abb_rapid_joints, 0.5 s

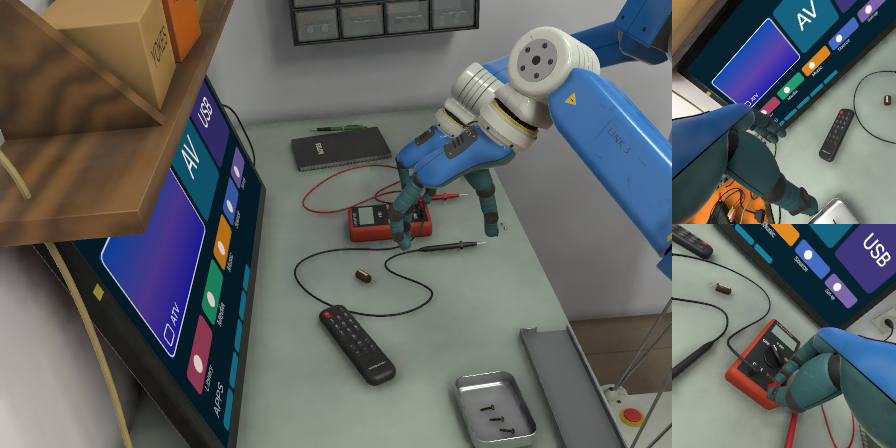R joints 29 59 -34 126 36 -83 59, 521 -211 51, 0 0 -100, 100 -4 0, 0, tips 16 35 124, 16 56 126, 7 45 63. L joints 58 64 -30 122 63 -97 57, 540 192 243, 0 0 -100, -100 2 0, 88, tips 15 5 124, 21 -97 126, 4 -99 125. Torso joints 505. Base. Camera 657 855 689, 2 -84 -54, -100 3 -9
T_ROB_R: MoveAbsJ [29.3,58.8,-34.2,126.2,35.7,-83.0,59.0], vmax, fine, tool0;
T_ROB_R: g_MoveTo 0.4;
T_ROB_R: Set_thumb [16.0,35.1,124.1];
T_ROB_R: Set_index [16.3,56.0,125.7];
T_ROB_R: Set_middle [6.5,44.8,63.1];
T_ROB_L: MoveAbsJ [57.6,63.9,-30.3,122.2,62.7,-96.7,57.2], vmax, fine, tool0;
T_ROB_L: g_MoveTo 87.7;
T_ROB_L: Set_thumb [15.4,4.7,124.4];
T_ROB_L: Set_index [21.0,-97.1,125.6];
T_ROB_L: Set_middle [4.2,-98.8,125.3];
Set_torso [505.2];
Set_base [0.0,0.0,0.0];

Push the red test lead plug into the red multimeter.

T_ROB_R: MoveAbsJ [30.1,60.1,-32.9,126.5,38.9,-81.9,56.0], vmax, fine, tool0;
T_ROB_R: g_MoveTo 43.5;
T_ROB_R: Set_thumb [15.9,1.9,124.2];
T_ROB_R: Set_index [14.7,90.0,125.7];
T_ROB_R: Set_middle [6.5,44.8,68.5];
T_ROB_L: MoveAbsJ [61.6,54.5,-37.1,121.2,57.2,-97.3,59.3], vmax, fine, tool0;
T_ROB_L: g_MoveTo 46.0;
T_ROB_L: Set_thumb [15.4,-18.0,124.5];
T_ROB_L: Set_index [21.0,-75.5,125.6];
T_ROB_L: Set_middle [4.2,-75.9,125.3];
Set_base [0.0,0.2,0.0];
